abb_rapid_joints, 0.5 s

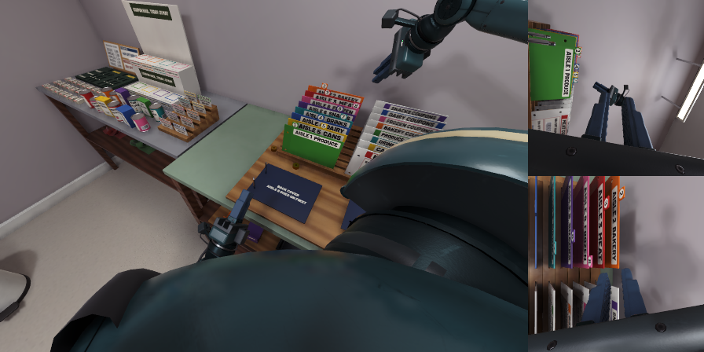R joints 53 116 -49 98 96 -59 -53, 363 -650 313, 54 -27 -79, 52 -63 57, 16. L joints 16 11 -69 89 21 35 -94, 339 -166 128, 37 -79 50, -21 45 87, 17. Torso joints 389. Base. Head -35 49. Camera 93 -45 514, 54 -38 -75, -58 -81 0
T_ROB_R: MoveAbsJ [52.7,115.8,-48.6,97.6,95.9,-58.5,-53.4], vmax, fine, tool0;
T_ROB_R: g_MoveTo 15.8;
T_ROB_L: MoveAbsJ [15.5,10.7,-69.2,89.2,21.4,34.7,-93.5], vmax, fine, tool0;
T_ROB_L: g_MoveTo 17.0;
Set_torso [389.1];
Set_base [0.0,0.0,0.0];
Set_head [-35.5,48.8];

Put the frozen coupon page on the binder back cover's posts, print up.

T_ROB_R: MoveAbsJ [52.8,111.0,-56.4,70.2,119.3,-81.2,-63.0], vmax, fine, tool0;
T_ROB_L: MoveAbsJ [15.5,10.7,-69.1,89.2,21.4,34.7,-93.5], vmax, fine, tool0;
